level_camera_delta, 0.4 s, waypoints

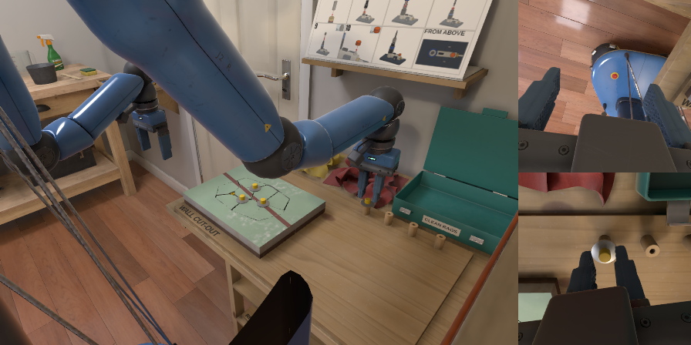R 251 446 646, 0 100 0, 81 0 -59, 24. L -320 406 850, 0 100 0, 78 0 -63, 94. Base. Camera 1318, -2 50 86, 100 4 0

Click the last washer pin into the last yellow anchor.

R500514499500501500476 L500500500 B500500500
